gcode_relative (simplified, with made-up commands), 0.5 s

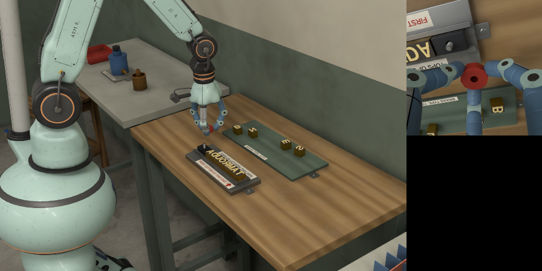R 359 -91 79, 0 1 -100, 68 73 1, 26, tips 0 -21 147, 19 11 147, -18 10 147. Base. Camera -289 -1203 756, 43 76 -48, 85 -53 -8

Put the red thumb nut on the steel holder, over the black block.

G91 G1 X-27.6 Y-21.5 Z-1.1 A0.0 B0.2 C7.2 S11.4
